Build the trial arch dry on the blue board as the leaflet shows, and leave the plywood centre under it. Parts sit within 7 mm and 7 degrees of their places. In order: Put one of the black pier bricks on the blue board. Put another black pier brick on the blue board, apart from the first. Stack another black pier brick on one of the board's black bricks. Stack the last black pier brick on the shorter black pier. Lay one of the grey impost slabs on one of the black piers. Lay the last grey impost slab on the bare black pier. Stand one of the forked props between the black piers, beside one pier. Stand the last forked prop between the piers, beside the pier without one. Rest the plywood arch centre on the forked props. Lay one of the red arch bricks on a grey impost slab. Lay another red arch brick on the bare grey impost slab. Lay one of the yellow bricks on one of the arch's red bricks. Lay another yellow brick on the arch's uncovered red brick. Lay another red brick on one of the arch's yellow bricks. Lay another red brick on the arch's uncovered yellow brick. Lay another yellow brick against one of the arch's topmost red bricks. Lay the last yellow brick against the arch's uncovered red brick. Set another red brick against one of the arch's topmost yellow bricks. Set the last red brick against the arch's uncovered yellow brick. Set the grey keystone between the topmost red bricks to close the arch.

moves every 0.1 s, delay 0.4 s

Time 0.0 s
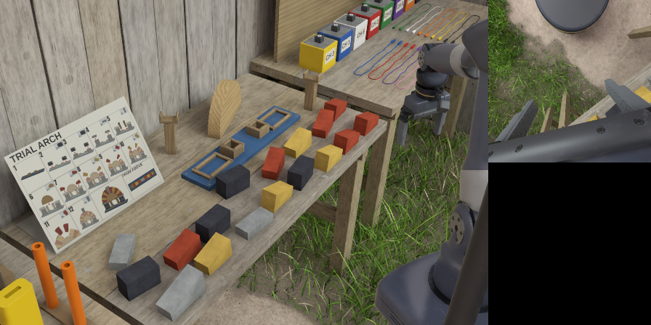C536 R614723583499600500410499456110e620622510

hold
B502499501
B508497505
R500500500 B517494511
B526491516
B533488520
B540485525
B547483529
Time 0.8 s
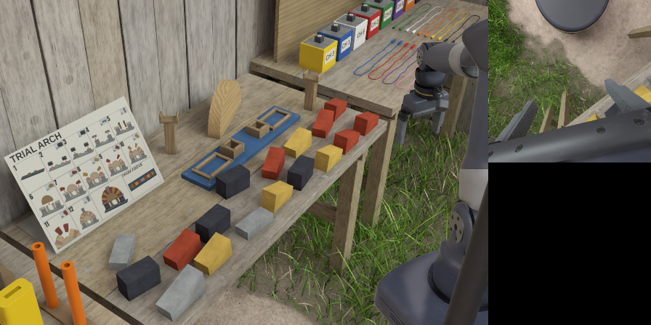C536 R612722584499600500411499455110e619622511

B552481532
B557480535
B561479538
B564478540
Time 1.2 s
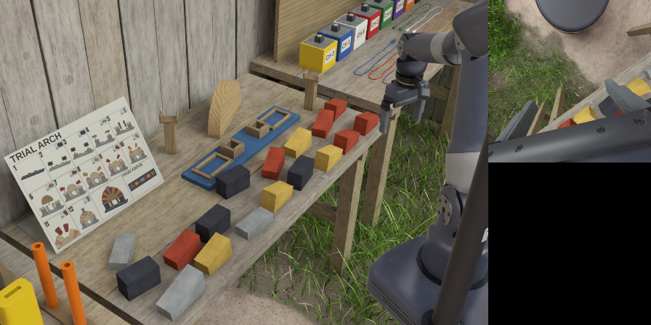C536 R602722600499600500414499449110e615622525

B566478542
B565478541
B564478540
B563478539
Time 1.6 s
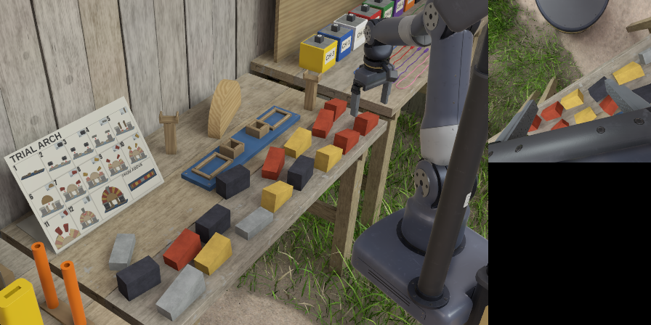C536 R584723623499600500420499440110e606622549

B560479537
B558480536
B551482532
B546484529
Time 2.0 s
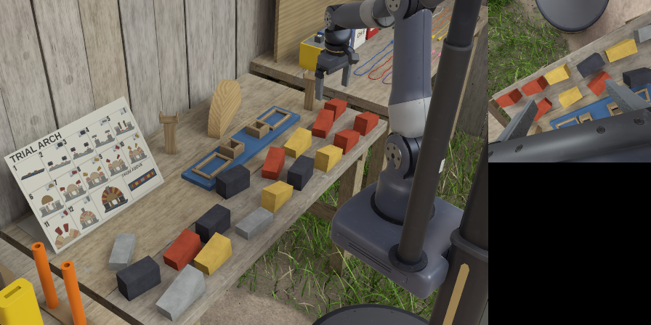C536 R561723646499600499428499431110e591622576

B538486524
B532488520
B525491516
B516494510
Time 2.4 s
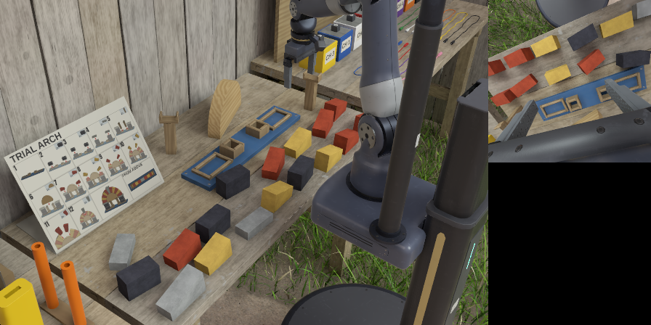C536 R539723664500600499436499423110e576622597

B507497504
hold
hold
hold
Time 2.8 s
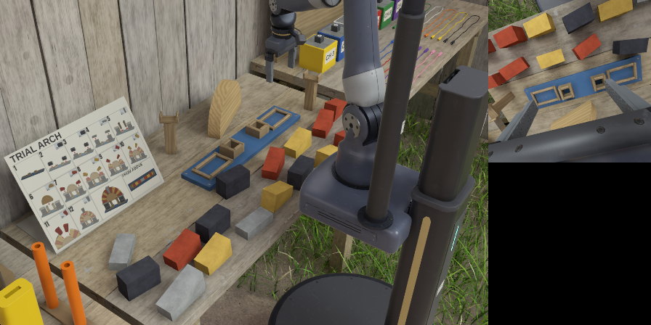C536 R526723672500600499440499420110e566622609

hold
R498499501500500500460
R496499501500501500460
R492502494500501500460
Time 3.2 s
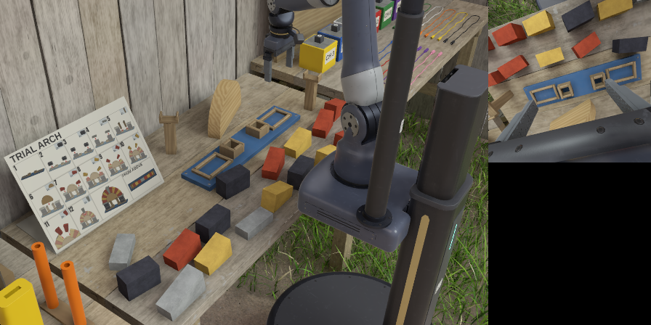C536 R526723672499600499440499420110e565622611

R487507484500503500500
R483512474500507500500
R482516468500511500500
R482518464500515501500
